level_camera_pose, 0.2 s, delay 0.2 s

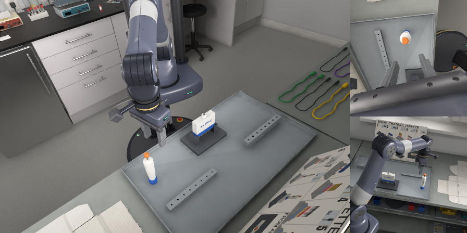R -97 487 445, 0 100 1, -77 0 63, 47. Base. Camera 669, -5 68 73, 100 8 0
R476622361500600501423500563047 B500500500

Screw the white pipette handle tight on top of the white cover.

R469625354500600500420499560047
